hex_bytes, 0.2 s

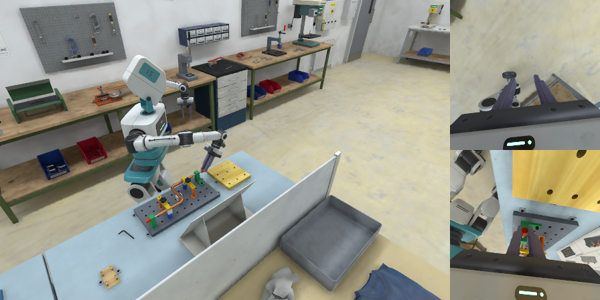R -156 1054 1339, -46 79 -41, 67 0 -74, 17. L -336 964 1946, 0 100 0, 100 0 9, 50. Base. Camera 1147, -1 56 83, 100 2 0

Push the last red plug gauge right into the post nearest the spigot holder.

7627FC87F800800800FE08008008008008008009BF800800800
